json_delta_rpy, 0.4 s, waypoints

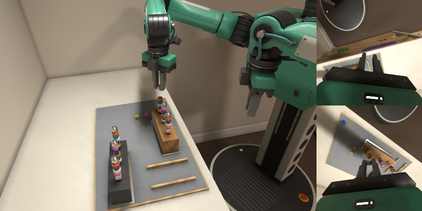R 548 -206 198, 1 0 -100, -40 92 0, 17. L 454 103 240, 1 -1 -100, 71 71 0, 20. Camera 906 372 587, -42 -70 -57, -84 54 -3

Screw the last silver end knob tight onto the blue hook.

{"right": {"position": {"x": 0.7, "y": 2.0, "z": -18.0}, "rotation": {"roll": 0.0, "pitch": 0.1, "yaw": 0.0}, "grip": 0.06}, "left": {"position": {"x": -0.3, "y": 0.0, "z": 0.1}, "rotation": {"roll": 0.0, "pitch": -0.1, "yaw": 0.0}}}
